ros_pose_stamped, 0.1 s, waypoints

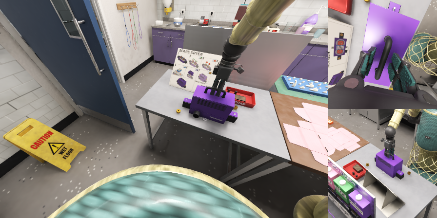R 679 -184 988, -1 0 -100, -97 25 1, 44. Base. Camera 129 15 1364, 68 13 -73, 18 -98 0
pose: {position: {x: 0.6794, y: -0.1845, z: 0.9877}, orientation: {x: 0.611, y: -0.792, z: -0.003, w: 0.005}}
gripper: {position: 0.0437}
base: {forward: 0.0000, left: 0.0000, turn_left: 0.000}

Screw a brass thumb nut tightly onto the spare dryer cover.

pose: {position: {x: 0.6780, y: -0.1747, z: 1.0419}, orientation: {x: 0.610, y: -0.792, z: -0.004, w: 0.004}}
